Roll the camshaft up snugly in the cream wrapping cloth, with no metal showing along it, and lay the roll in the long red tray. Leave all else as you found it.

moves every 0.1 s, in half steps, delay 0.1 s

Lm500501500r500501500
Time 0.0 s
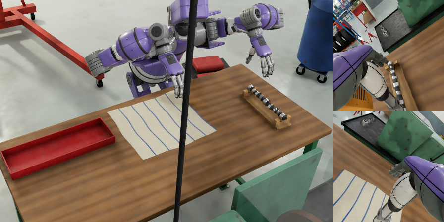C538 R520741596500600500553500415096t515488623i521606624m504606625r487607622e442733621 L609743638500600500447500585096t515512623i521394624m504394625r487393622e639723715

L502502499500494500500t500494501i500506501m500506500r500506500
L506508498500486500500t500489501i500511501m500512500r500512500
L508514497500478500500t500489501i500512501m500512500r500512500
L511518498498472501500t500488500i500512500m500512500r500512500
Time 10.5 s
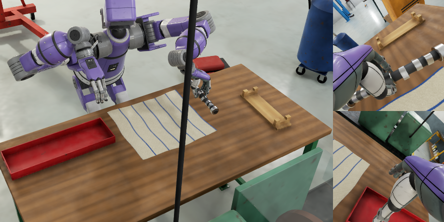C538 R443741583500600500553500415096t515488623i521606624m504606625r487607622e366732608 L548770623503600496410500455022t515473624i522434626m504439625r488437622e550715683

B484463501
B485464500
B486466500
B487469500
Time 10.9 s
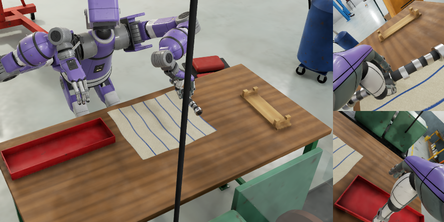C538 R426741580500600500553500415096t515488623i521606624m504606625r487607622e349732605 L531770620503600496411500455022t515473624i522434626m504439625r488437622e533715680

B487470500
B488472500
B489475501
B491478501
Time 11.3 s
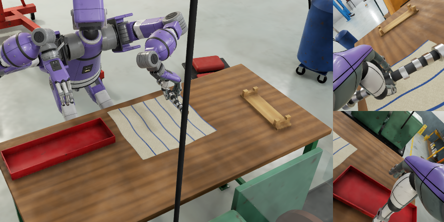C538 R412741578500600500553500415096t515488623i521606624m504606625r487607622e335732603 L517770618503600496411501455022t515473624i522434626m504440625r488437622e519715678

B492480500
B493482500
B494485500
Lt504469488r500508497 B495488500
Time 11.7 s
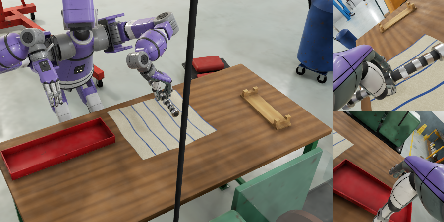C538 R403741576500600500554500416096t515488623i521606624m504606625r487607622e326732601 L508770616503600496411501455022t515473624i522434626m504440625r488437622e510715676

B496492500
B497495500
B499497500
hold
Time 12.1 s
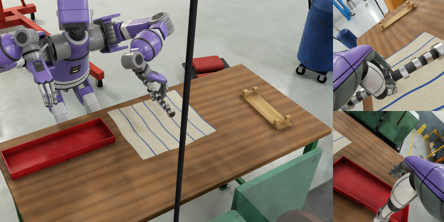C538 R399741576500600500554500416096t515488623i521606624m504606625r487607622e322732600 L504770616503600496411501455022t516474624i522434626m504440625r487438621e505715676

hold
hold
hold
hold
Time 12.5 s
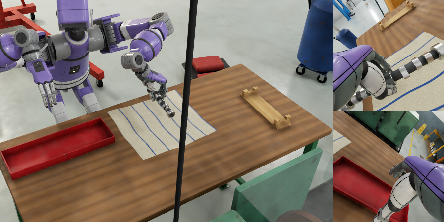C538 R399741576500600500554500416096t515488623i521606624m504606625r487607622e321732600 L504770615503600496411500455022t516474624i522434626m504440625r487438621e505715676

hold
Lt502468487i498522491m500503499
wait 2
R509506506t500504501i500496501m500496500r500496500 L498494501500508500500
R519512514t500510501i500490501m500490500r500490500 L498494501500518500500
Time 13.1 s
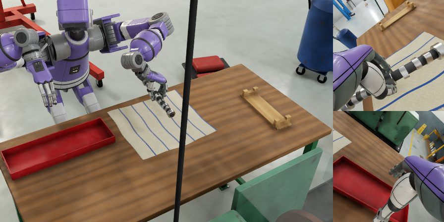C538 R399741576500600500554500416096t515488623i521606624m504606625r487607622e321732600 L503770615503600496411500455022t516473624i522434626m504440625r487438621e505715676

R527518518t500511501i500488501m500488500r500488500 L501496502498526501500
R531518520t500513500i500488500m500488500r500488500 L501496502498530501500
R533520521t500512500i500489500m500488500r500488500 L499496503497532499500
R536524524t500512500i500489500m500488500r500488500 L499496503497536499500
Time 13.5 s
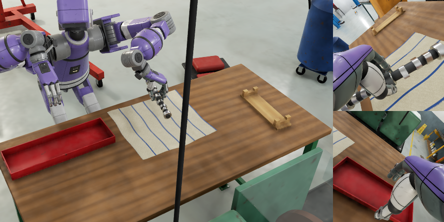C538 R404744579500600500554500416077t515501624i521592626m504593625r488594622e324732598 L504770615501600495404500471022t516473624i522434626m504440625r487438621e508716679

R540526526t500502500i500500499m500499500r500494500 L499496503500536500500t501469488
R543528529500502500500t500511500i500495500m500498500r500495500 L501494502500536500500e514498532
R545528527t500501500i500498500m500497500r500498500 L501496502498536501500
R543528529t500503500i500495500m500495500r500497500 L501496502498536501500
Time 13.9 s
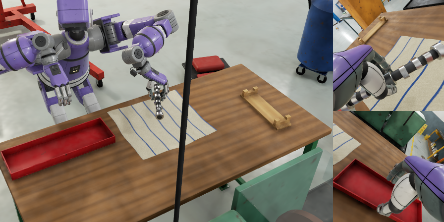C538 R413750584500600500553500415059t515511625i521585625m504586625r488583622e330731595 L504770616500600494400500497022t516473624i522434626m504440625r487438621e511716685

R543528529i500499500m500499500 L499496503498536501500
R543528529t501514498i500492499m500497499e540490488 L499496503498536501500
R543530529t500501500i500499500m500498500 L501496502498536501500
R545528530t500507499i500495500m500496500 L501496502497536499500e520526533
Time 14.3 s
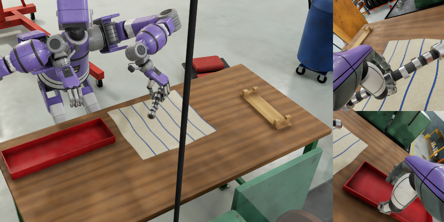C538 R422756590500600500553500415049t515516624i521579625m504582625r488580622e339730592 L504771616498600494403499524022t516473624i522434626m504440625r487438621e515718692

R546528529t499494501i500503501m500499501 L501496502497536499500
R545528527i500502500 L501496502498534501500
R543530529500502500500m500501500 L500496500498536501500
R543528529 L498498501498536501500
